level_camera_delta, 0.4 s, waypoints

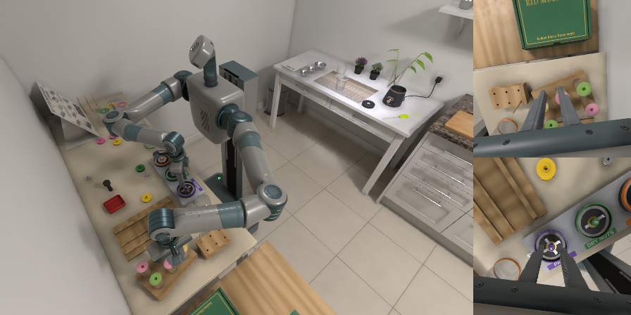R -257 951 745, 0 100 0, 3 0 100, 37. L -203 872 332, -1 100 0, -78 0 -63, 27. Base. Camera 1048, 0 72 69, 100 0 0

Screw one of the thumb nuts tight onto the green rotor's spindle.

R348464526500474503499 L499500500500500500500 B500500500
